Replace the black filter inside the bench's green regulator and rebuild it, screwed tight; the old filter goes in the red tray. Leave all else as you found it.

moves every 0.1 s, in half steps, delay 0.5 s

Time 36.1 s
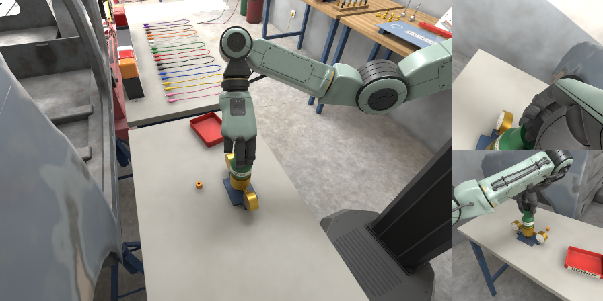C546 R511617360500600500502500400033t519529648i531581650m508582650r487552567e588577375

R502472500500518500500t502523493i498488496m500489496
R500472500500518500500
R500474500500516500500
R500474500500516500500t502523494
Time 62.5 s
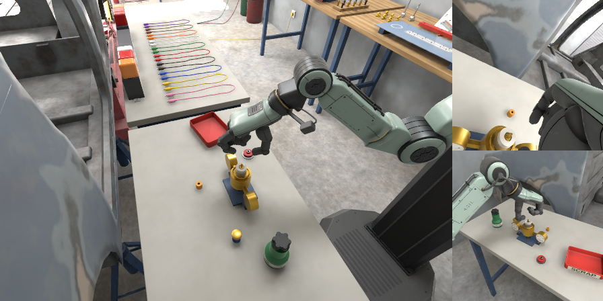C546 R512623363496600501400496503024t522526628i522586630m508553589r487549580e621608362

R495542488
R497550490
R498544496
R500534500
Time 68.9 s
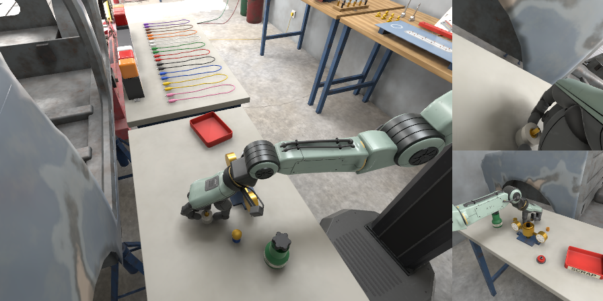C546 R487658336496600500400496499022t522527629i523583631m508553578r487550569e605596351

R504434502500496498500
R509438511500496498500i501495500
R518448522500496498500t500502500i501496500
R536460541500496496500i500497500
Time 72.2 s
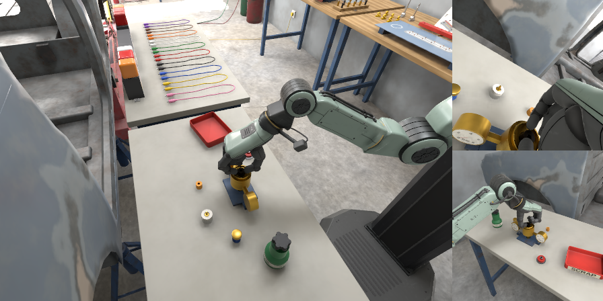C546 R511637360499600499401499489005t522539629i524574631m508552590r487548579e622608363

Rm500500496
Rr500501498
Ri501495499m500500497r500500498
R500498502500502500500t500504499i501495498r500500498
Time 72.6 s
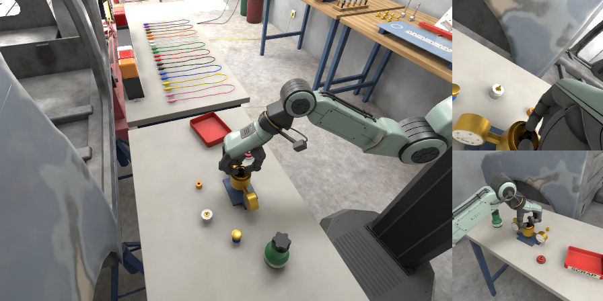C546 R511637360500600499401499489005t522537628i524571630m508552589r487548579e621608363

R500496502500516500500t500505499i501494498m500500498r500500498
R502494500502530500500t500506498i501493497m500500498
R502492500502534500500t501507497i501493497r500500498
R502492500500536500500t501508496i501491496m500500498
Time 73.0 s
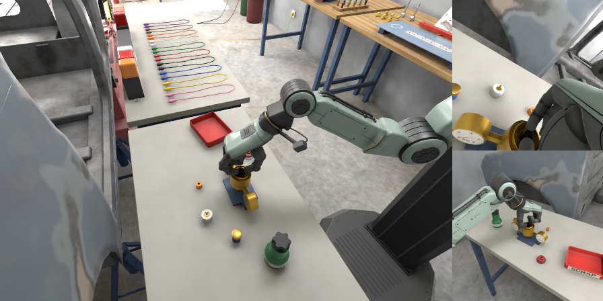C546 R511637360500600499401500489005t522538628i524572630m508552585r486549576e621608363

R502490500500536500500r500501498
R502490500500536500500t501509496i502490495m500500498
R502488500500536500500t502510496
R502490500502534500500i502489494r500500499
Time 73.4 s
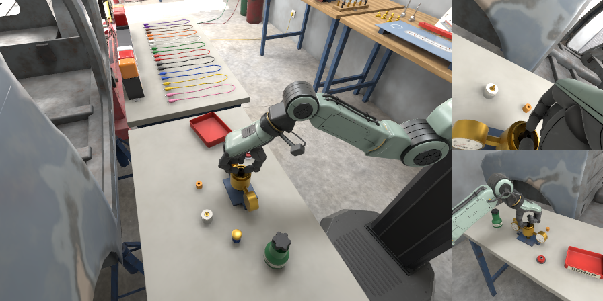C546 R511637360500600500400500504004t522539629i524571631m508553583r487549574e622609361

R500496500502520500500t501506498i501495499m500501499
R498500498500506500500t499495503i499505504m500500502r500499502
Rt499498503i499502504m500500510r500498509
Rt499502503i499500503
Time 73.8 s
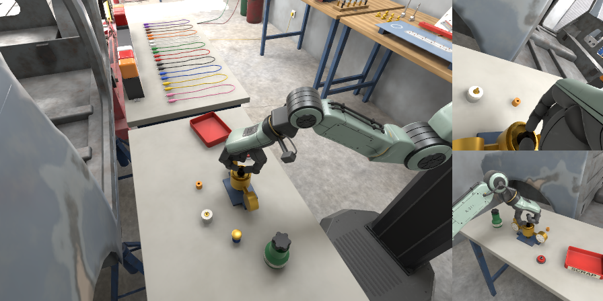C546 R511635361500600499406500535000t523545626i526564627m508552580r486550572e621608357

Rt499500501i499503501
Rt500496500i499507500
Rt500491500i499511500
Rt501490500i499511500
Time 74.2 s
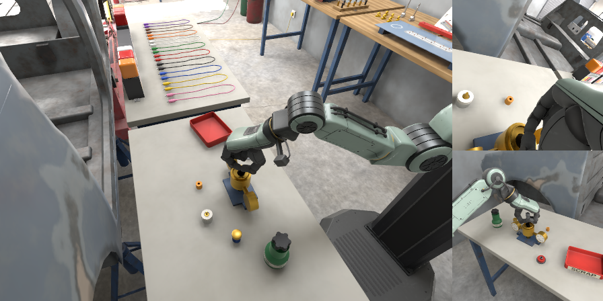C546 R511634360500600500410500544000t523544628i525565630m508552583r487549574e621608356

Rt500493500
hold
hold
hold
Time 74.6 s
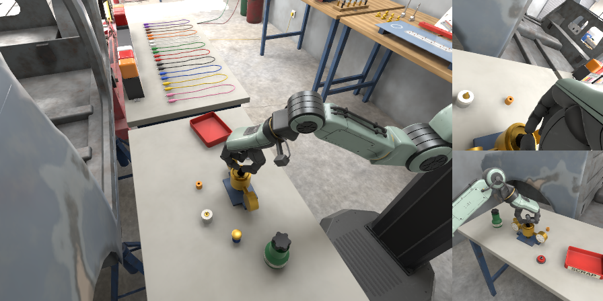C546 R511634360500600500410500543001t522542629i524571631m508553590r487548580e621608356

R500494500500492500500
R500488500500484500500
R500484502500476500500
R500484504500470500500
R500486504500468500500
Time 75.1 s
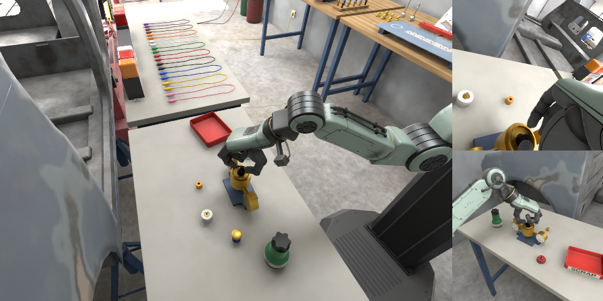C546 R511634360500600500410500543011t522535629i524578631m508553590r487548580e621608356

R499488506500466500500
R499490506500464500500
R499490508500466500500
R499490506498468500500
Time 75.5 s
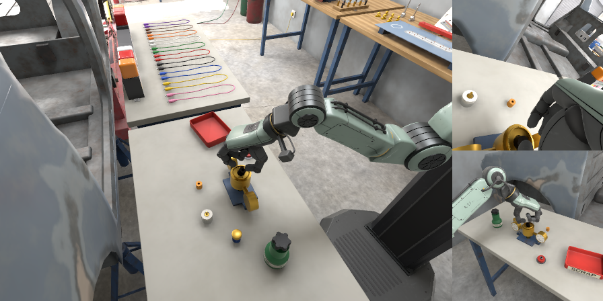C546 R511632361500600500405500530011t522535629i524578631m508553590r487548580e620608358

R501490506498470500500
R502492504500478500500
R500494502500486500500
R500498502500492500500
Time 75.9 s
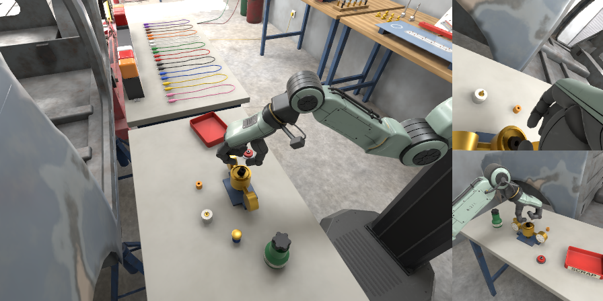C546 R511629362500600501400500504011t522535629i524578631m508553590r487548580e619607362

hold
R500500500
hold
R498500498500498500500
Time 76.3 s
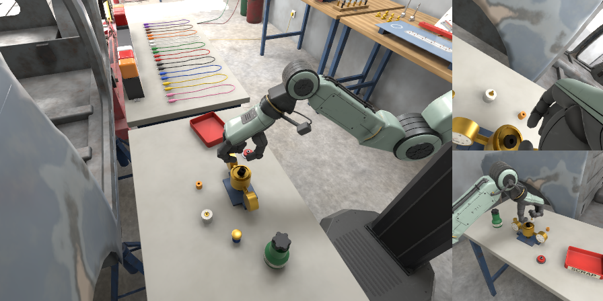C546 R511627363500600500401500486011t522535629i524578631m508553590r487548580e618606364

R494502495500486500500
R489504493500468500500
R491504493500448498500
R498502498500432498500
R500500502498424500500
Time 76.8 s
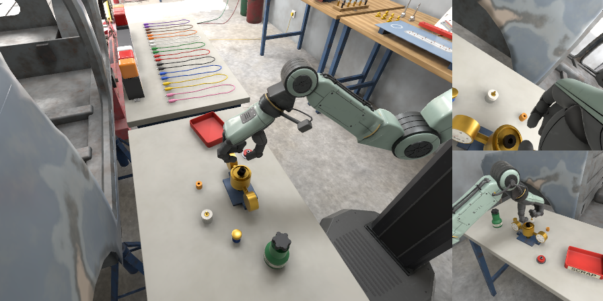C546 R511627363500600500402500482011t522535629i524578631m508553590r487548580e617606365

R500500502498422500500
R500498500498422500500
R500498500498424500500
R500498500500428500500
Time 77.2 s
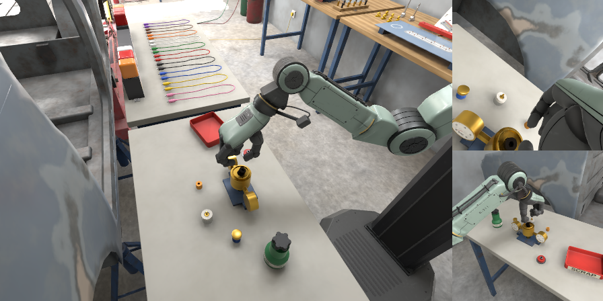C546 R509628362500600501412501453011t522535629i524578631m508553590r487548580e611601369

R496500498500438500500
R491504493500452500500
R491504491500470500500
R496500496500488500500
